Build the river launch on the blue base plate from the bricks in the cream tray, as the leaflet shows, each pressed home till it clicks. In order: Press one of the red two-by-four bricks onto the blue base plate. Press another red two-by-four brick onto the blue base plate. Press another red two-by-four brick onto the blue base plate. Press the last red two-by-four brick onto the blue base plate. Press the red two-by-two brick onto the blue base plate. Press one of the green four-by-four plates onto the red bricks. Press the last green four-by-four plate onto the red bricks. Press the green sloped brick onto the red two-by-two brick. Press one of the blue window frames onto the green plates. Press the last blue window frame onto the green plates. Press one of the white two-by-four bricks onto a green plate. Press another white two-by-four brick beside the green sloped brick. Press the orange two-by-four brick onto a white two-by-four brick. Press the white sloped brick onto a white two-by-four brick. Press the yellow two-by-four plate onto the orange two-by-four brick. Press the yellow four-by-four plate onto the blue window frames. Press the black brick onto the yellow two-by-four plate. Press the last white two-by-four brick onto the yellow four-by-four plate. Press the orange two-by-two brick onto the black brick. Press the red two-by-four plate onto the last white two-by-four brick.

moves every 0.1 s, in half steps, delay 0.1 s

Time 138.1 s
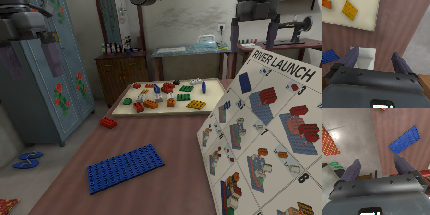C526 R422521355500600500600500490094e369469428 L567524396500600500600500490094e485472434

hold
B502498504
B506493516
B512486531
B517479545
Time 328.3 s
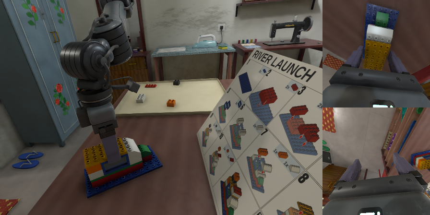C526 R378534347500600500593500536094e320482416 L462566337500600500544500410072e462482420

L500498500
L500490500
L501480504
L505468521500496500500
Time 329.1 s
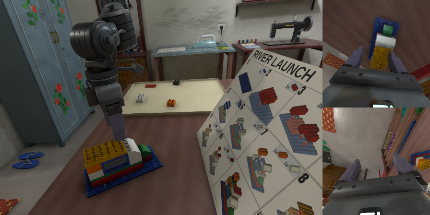C526 R378534346500600500593500536094e320482416 L466558348500600500549500413072e458485431

L531506601500486500500
L532510599502488500500
L534510599502488500500
L532510599500486500500e478484580
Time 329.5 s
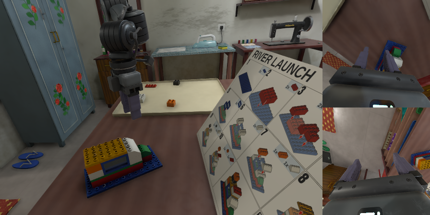C526 R378534347500600500593500536094e320482416 L473559371500600500557500418044e454484450

L531512601500486500500
L529512601500488500500
L532510599500488500500
L534508599500486500500
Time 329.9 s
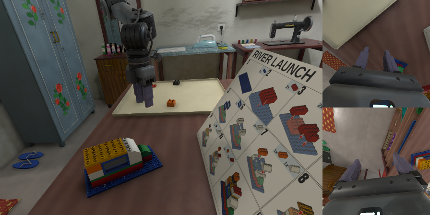C526 R378534347500600500593500536094e320481416 L480561393500600500565500424044e450480467

L532510599500486500500
L532510599500488500500
L532510599502488500500e484472548
L532510599502486500500e484472544
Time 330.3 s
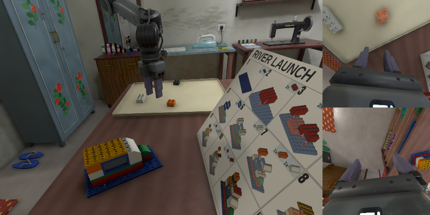C526 R378534347500600500593500536094e320481416 L487563415500600500572500431044e447474480

L530510599500486500500e488470543
L533510601500486500500e493470541
L533510601500488500500e495472536
L532510599500488500500e498474532
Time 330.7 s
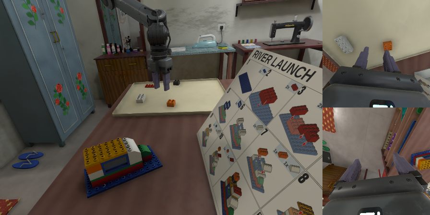C526 R378534347500600500593500536094e320481416 L494566437500600500579500439044e444468489

L530510599500486500500e500476528
L532510599500486500500e503478527
L532508599500488498500e507480523
L534508599502488498500e511480522
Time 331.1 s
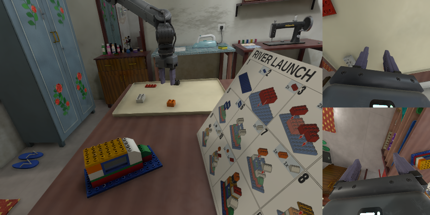C526 R378534347500600500593500536094e320481416 L501568459500600499585500447044e444462496

L531510601502486500500e516484516
L532512599500486500500e519486512
L532512597500488500500e523488511
L527512586500488500500
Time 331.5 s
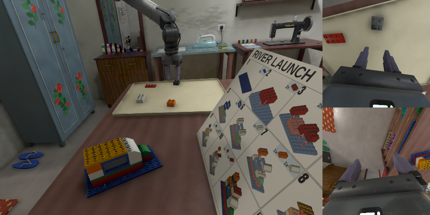C526 R378534347500600500593500536094e320481416 L508570481500600500590500456044e448459500

L523512570500490500500
L514514546
L509514525502498500500
L503510510502498500500
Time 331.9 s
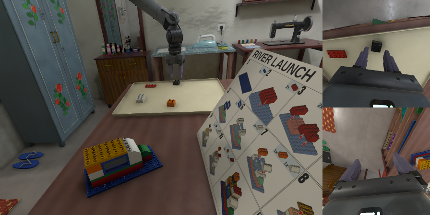C526 R378534347500600500593500536094e320481416 L513573495499600500592500461044e454457501

L500506502
hold
hold
hold
L500510500
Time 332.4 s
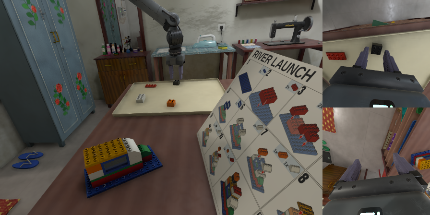C526 R378534347500600500593500536094e320481416 L513574495500600500593501462044e455458500

L500522498
L500526498
L502524500
L500518502
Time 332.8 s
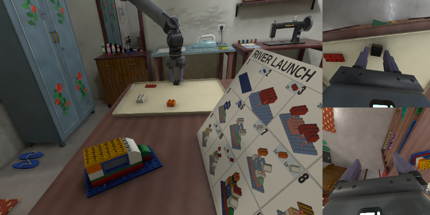C526 R378534347500600500593500536094e320481416 L513578495499600500593501462044e456459498

L500510500
L500504498
hold
hold
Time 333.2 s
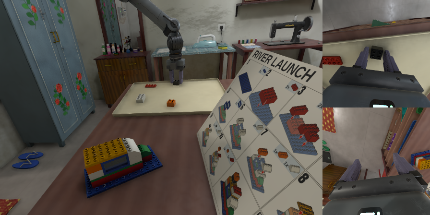C526 R378534347500600500593500536094e320481416 L513581495499600500593501462044e458461497

L500500500500500500476
hold
hold
hold
hold
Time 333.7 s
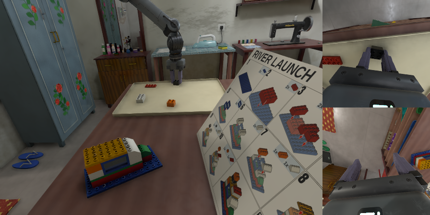C526 R378534347500600500593500536094e320481416 L513581495499600500593501462031e458461497

hold
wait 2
L500488500
L498478498
L495474489
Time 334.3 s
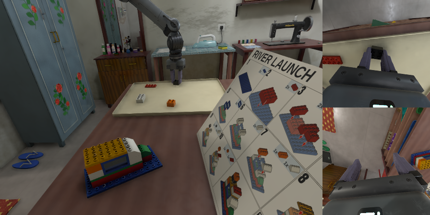C526 R378534347500600500593500536094e320481416 L513580495500600500593501462030e457460497

L489474472500502500500
L479478447500506500500
L471480426498510500500e460504497
L465484411498512500500
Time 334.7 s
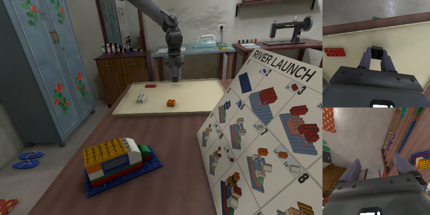C526 R378534347500600500593500536094e320481416 L511574489500600500592500460030e452458500

L464488403500512500500
L464490401500512500500
L464490403500512500500
L462490402500512500500
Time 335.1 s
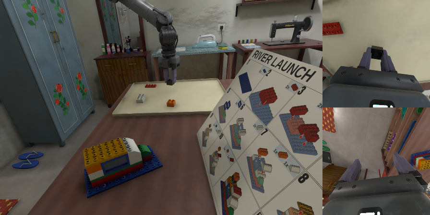C526 R378534347500600500593500536094e320481415 L503571468500600500588500452030e445460498

L464488401500514500500e485520478
L464488401500514500500
L462490402498512502500
L464490403498512502500
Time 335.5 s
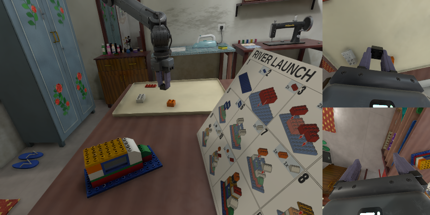C526 R378534347500600500593500536094e320481415 L495568446500600501582500443030e442464493

L464490403500512500500
L464490401500512500500
L462490402500512500500
L464490403500514500500
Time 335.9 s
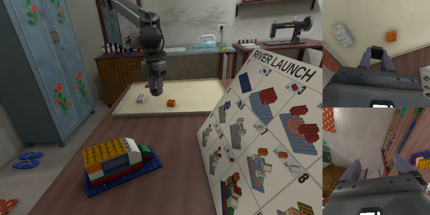C526 R378534347500600500593500536094e320481415 L486566425500600500577500436030e443470487

L464490403500512500500
L464488401500512500500
L462488402500512500500
L464490403500512500500
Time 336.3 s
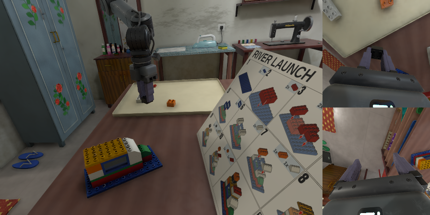C526 R378534347500600500593500536094e320481415 L478564403500600500570500429030e446476477

L464490403498514502500
L464488401498514502500
L462490402500512500500
L462490402500512500500
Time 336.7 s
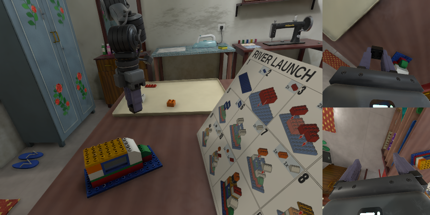C526 R378534347500600500593500536094e320481415 L470561381500600500563500422030e450481463

L464488403500512500500
L462488402500512500500
L462490402500512500500
L464490403500512500500
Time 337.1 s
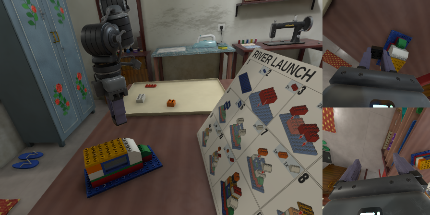C526 R378534347500600500593500536094e320481415 L462559360500600500555500417030e454485445

L466490403500512500500
L469494415498512500500
L473498430498510500500
L484506454500506500500
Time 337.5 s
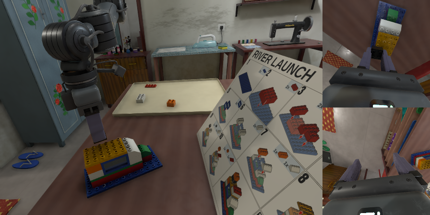C526 R378534346500600500593500536094e320481415 L454557339500600500547500412030e455484425

L491508473
L495508489
L498508498
L500506502
